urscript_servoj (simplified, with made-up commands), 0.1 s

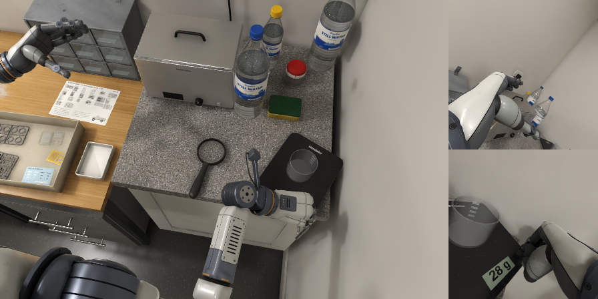R joints -9 23 11 101 149 83 -96, 338 -489 34, 10 -33 -94, 4 -94 34, 0, tips 21 44 80, 18 46 124, 6 44 74, -10 40 66, -22 39 60. L joints 26 13 6 82 98 -63 2, 532 87 295, -2 -100 -5, -95 3 -30, 96, tips 15 12 123, 21 -106 124, 4 -106 125, -13 -107 122, -28 -104 102. Torso joints 692. Camera 79 -334 846, 43 7 -90, 17 -99 0
right: servoj([-0.1548, 0.4062, 0.1844, 1.7585, 2.5968, 1.4423, -1.6730])
right: rq_move(255)
right: set_thumb([0.021, 0.044, 0.080])
right: set_index([0.018, 0.046, 0.124])
right: set_middle([0.006, 0.044, 0.074])
right: set_ring([-0.010, 0.040, 0.066])
right: set_little([-0.022, 0.039, 0.060])
left: servoj([0.4468, 0.2265, 0.1044, 1.4359, 1.7181, -1.0914, 0.0309])
left: rq_move(0)
left: set_thumb([0.015, 0.012, 0.123])
left: set_index([0.021, -0.106, 0.124])
left: set_middle([0.004, -0.106, 0.125])
left: set_ring([-0.013, -0.107, 0.122])
left: set_little([-0.028, -0.104, 0.102])
set_torso([0.692])

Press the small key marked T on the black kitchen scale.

right: servoj([-0.1570, 0.4020, 0.1805, 1.7482, 2.5907, 1.4336, -1.6629])
right: set_thumb([0.021, 0.045, 0.080])
right: set_index([0.018, 0.048, 0.125])
